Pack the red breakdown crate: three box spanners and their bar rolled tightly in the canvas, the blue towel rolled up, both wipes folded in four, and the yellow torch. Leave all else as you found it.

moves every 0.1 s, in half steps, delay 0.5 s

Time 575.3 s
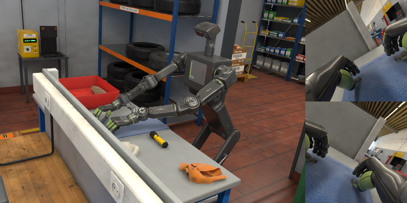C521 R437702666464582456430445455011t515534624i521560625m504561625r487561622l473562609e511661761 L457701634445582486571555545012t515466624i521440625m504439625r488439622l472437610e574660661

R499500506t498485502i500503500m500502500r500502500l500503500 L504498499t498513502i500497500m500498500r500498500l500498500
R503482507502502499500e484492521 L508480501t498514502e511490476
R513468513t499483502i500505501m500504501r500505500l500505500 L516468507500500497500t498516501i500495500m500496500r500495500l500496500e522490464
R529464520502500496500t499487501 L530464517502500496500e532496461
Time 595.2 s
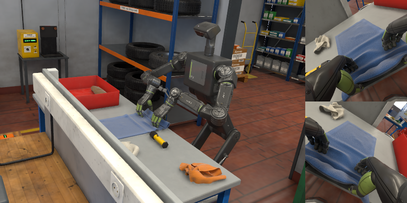C521 R508702712520598492417513446049t515514624i521580625m504578624r488577621l473581609e507666803 L529701679502598521584487553049t515486625i521421625m504424625r488422621l472418609e610665638

Rm500511501 L497506497m500489500
Rr500502500 Lr500497500
Rm499504501r500499501 L502506499502500499500t501500500m499497501r500504501l500502501
Rm499502501r500497502 Lt501494500i499503500m500503501r500511501
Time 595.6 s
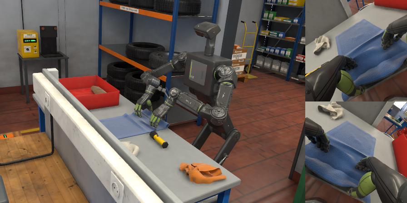C521 R507702711520598492416513447067t515507624i521587625m504590624r487593621l473589609e506666802 L528701679502598521584487553067t515493625i521413626m504410624r488408621l472410609e610664638

R500508503m499501502r500494502 Lt501487500i499506500m500506501r500511501
Rm500500502r500493501 Lt501483500i499509501m500508501
Rm499499502r500493501 Lt500485499i500508500m500509501r500506500l500503501
Rm499499501r500494500 Li500507500m500509501r500508500l500506500
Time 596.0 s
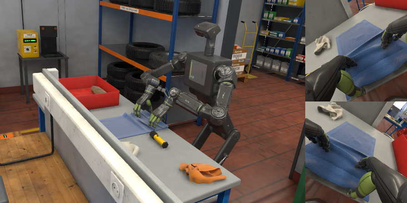C521 R507702711520598492416512447077t515502624i521591625m504598624r487601620l473592608e506666802 L527701678501598521584488554078t515498625i521408626m504401624r487400620l472407608e609665638

Rm499498501 Lt500492499i500507499m500510500r500509500l500508500
Lt500495499i500507499m500509500r500510500l500508500
Rm499497501r501500500 Lt500498500m499507500r500509500l500507500
Rm499497501r500501500 Li500503500m499506500r500508500l500507500
